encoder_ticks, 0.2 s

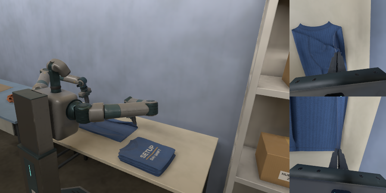R joints 93 46 -103 114 -115 69 -21, 652 -223 867, 39 3 -92, 91 8 40, 4. L joints 109 54 -109 123 -96 77 -15, 561 280 945, 23 2 -97, 97 9 23, 2. Torso joints 651. Base. Camera -666 -1124 1664, 81 49 -32, 53 -84 5
3101,2571,874,3341,736,2835,1807,4,3285,2663,810,3450,954,2927,1874,2,651,0,0,2048

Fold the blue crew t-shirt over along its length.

3084,2593,858,3402,636,2825,1875,2,3271,2688,789,3548,882,2920,1960,1,652,0,0,2048
